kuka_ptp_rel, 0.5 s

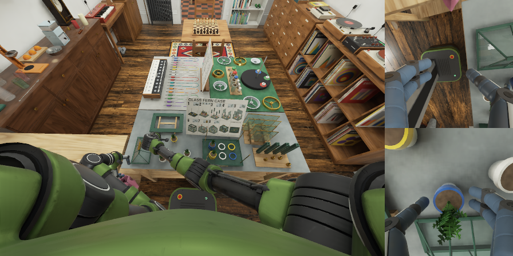R joints -58 32 46 -38 -59 -111, 449 261 44, 0 0 -100, -100 -6 0, 63, tips 0 -41 145, 12 40 146, -12 40 146. L joints 58 -18 126 34 -101 118, 254 411 145, -14 -6 -99, 96 -26 -12, 55, tips 0 37 145, 12 -36 146, -12 -35 146. Torso joints 746. Base. Camera 100 6 916, 51 3 -86, 5 -100 0

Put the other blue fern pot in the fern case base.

R: GRIP(28.0)
R: SET_thumb({thumb_x 0.0, thumb_y 14.9, thumb_z -0.8})
R: SET_index({index_x 0.0, index_y -13.5, index_z -0.8})
R: SET_middle({middle_x 0.0, middle_y -13.2, middle_z -0.8})
L: GRIP(55.3)
